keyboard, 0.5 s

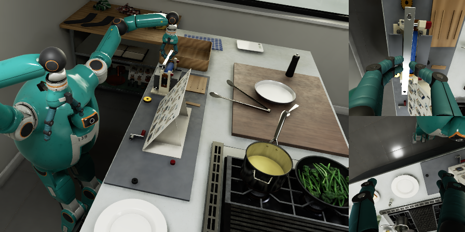R -296 673 761, 0 100 0, 43 0 90, 126, tips 0 -75 146, 12 74 147, -12 74 147. L 52 847 1635, -1 100 1, 97 1 -23, 10, tips 0 13 144, 12 -14 146, -12 -14 146. Base. Camera 1078, 6 62 78, 99 -10 0

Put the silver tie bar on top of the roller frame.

L> a9 f6 q1 j3 x10
